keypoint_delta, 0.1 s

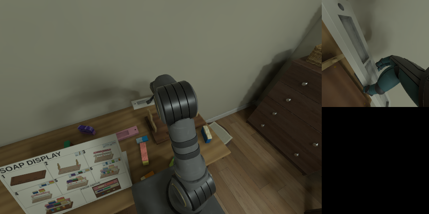R -10 571 589, 31 94 12, -42 2 91, 51, tips 13 7 105, 20 71 105, 6 71 105. Base. Camera 735, 0 74 67, 100 0 0

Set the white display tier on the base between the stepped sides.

R562511470493501515505500488t500519498i500491499m500491499 B500500500
